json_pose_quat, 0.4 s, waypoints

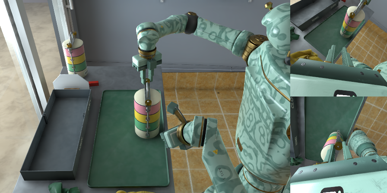R 516 -223 241, 0 0 -100, -86 -51 0, 24. L 457 102 261, 34 -62 -71, -88 -48 0, 22. Base. Camera 545 688 906, -2 -77 -64, -100 2 0
{"right": {"position": [0.516, -0.223, 0.241], "rotation": [0.000, -0.870, 0.493, 0.001], "gripper": 0.024}, "left": {"position": [0.457, 0.102, 0.261], "rotation": [0.197, 0.795, -0.471, 0.329], "gripper": 0.022}, "base": [0.000, 0.000, 0.000]}

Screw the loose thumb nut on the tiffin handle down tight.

{"right": {"position": [0.516, -0.222, 0.241], "rotation": [0.000, -0.594, 0.805, 0.001], "gripper": 0.000}}
